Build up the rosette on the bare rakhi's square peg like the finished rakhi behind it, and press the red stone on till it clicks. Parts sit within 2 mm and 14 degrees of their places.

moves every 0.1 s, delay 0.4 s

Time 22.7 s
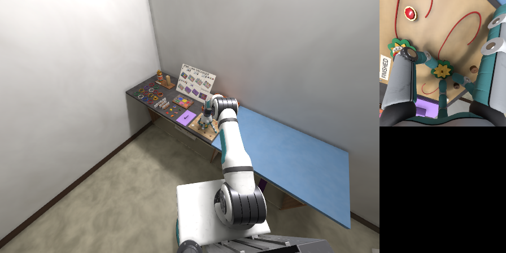C552 R536727429500600501412501452042t500471633i613464629m517523633r483523633l388464630e538599350

R459491502499512500500t500502499i500499500m499499499r501498499l500500501
R458498502499511500500t500500501i502499498m500500501r500499500l499499499
R463500502499509500500t500501500i501500500m500499500r500499500
R471500502500507500500t500503499i497501503m498498499r502498499l503501502
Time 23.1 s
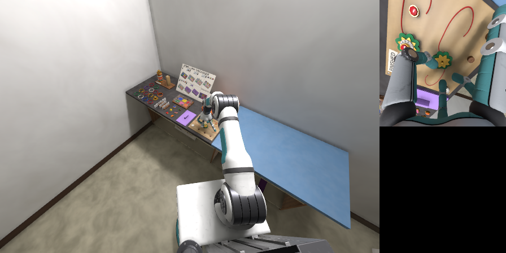C552 R533718430500600502409500458039t500472632i612464630m516522632r484522633l388464630e537593348

R478499501500506501500t500501500i501500499m500499500r501500500l499500499
R486499500l496499496
R492500500500501500500r499501501l497499498
Rl496499496
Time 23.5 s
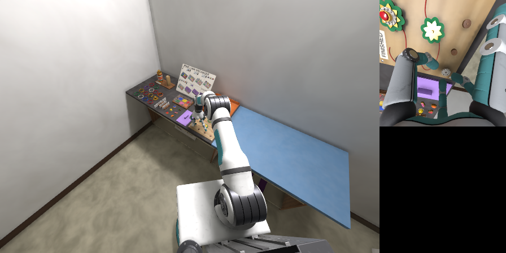C552 R515717431500600500404500473036t500474632i612463630m515521632r485521632l389463630e528596348

hold
R501499499
Rl499500499
hold
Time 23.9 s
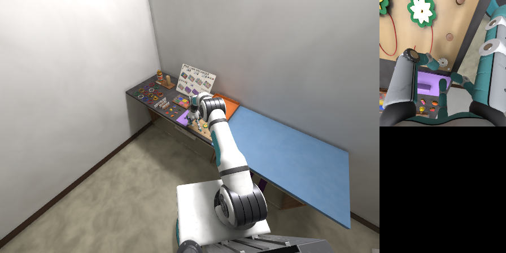C552 R508717432500600500402500479034t500475632i611464631m515520632r486520632l390464632e525598348

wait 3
R501504499
R501511499
R501518499
R501521499
